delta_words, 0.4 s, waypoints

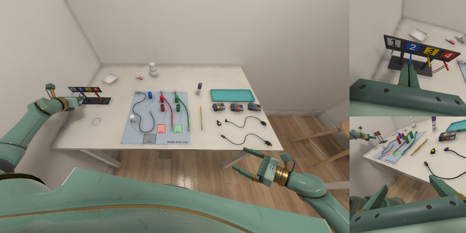R 301 544 137, -69 44 58, 70 18 70, 110. L -558 514 477, 0 58 82, 100 1 -1, 1. Base. Camera 602, 0 83 56, 100 0 0

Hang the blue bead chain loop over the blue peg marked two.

R right 0 L down 2 away 15 tipaway 0 close 1 B500500500
